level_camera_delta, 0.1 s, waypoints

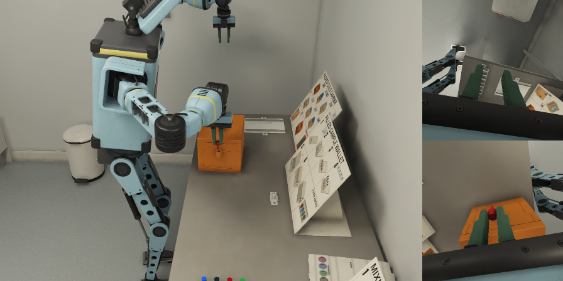R 9 849 1407, 1 100 0, -99 1 13, 14. L 54 680 2133, 1 100 0, 100 -1 -1, 32. Base. Camera 1036, -1 51 86, 100 2 0

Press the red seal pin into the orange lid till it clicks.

R501502518500501500486 L500500500500500500500 B500500500
